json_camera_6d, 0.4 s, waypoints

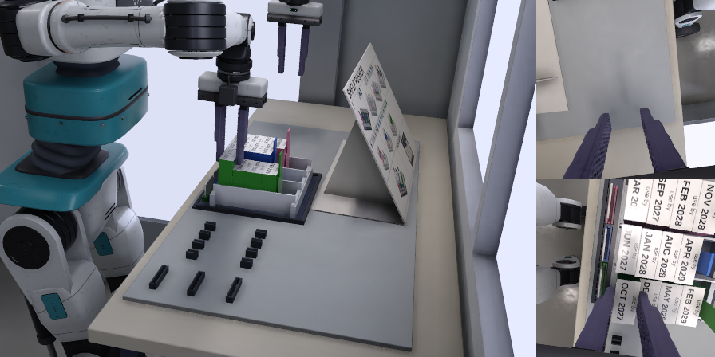R -78 -46 1327, -7 90 42, 97 15 -17, 29. L 59 -277 1648, -5 91 42, -97 -14 18, 40. Base. Camera 632, 5 -91 -42
{"right": {"position": [-0.078, -0.046, 1.327], "rotation": [0.218, -0.399, 0.891, 0.974, 0.150, -0.171], "gripper": 0.029}, "left": {"position": [0.059, -0.277, 1.648], "rotation": [-0.223, 0.401, -0.888, -0.974, -0.138, 0.182], "gripper": 0.040}, "base": [0.000, 0.000, 0.000]}

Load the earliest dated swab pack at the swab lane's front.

{"right": {"position": [-0.076, -0.046, 1.327], "rotation": [0.217, -0.414, 0.884, 0.974, 0.144, -0.172], "gripper": 0.040}, "left": {"position": [0.058, -0.277, 1.647], "rotation": [-0.223, 0.404, -0.887, -0.974, -0.133, 0.184], "gripper": 0.040}, "base": [0.000, 0.000, 0.000]}
